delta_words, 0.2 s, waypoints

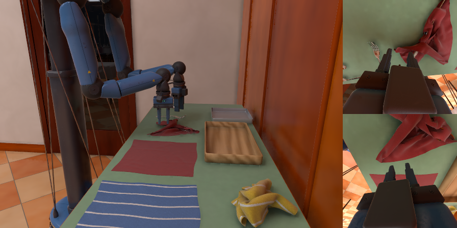R -41 390 1168, 0 100 0, 100 0 2, 30. L 41 377 1354, 1 100 0, -47 0 -88, 44. Base. Camera 468, 0 29 96, 100 1 0

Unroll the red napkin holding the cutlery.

R right 31 up 3 near 2 ccw 8 L left 19 away 6 cw 2 B500500500
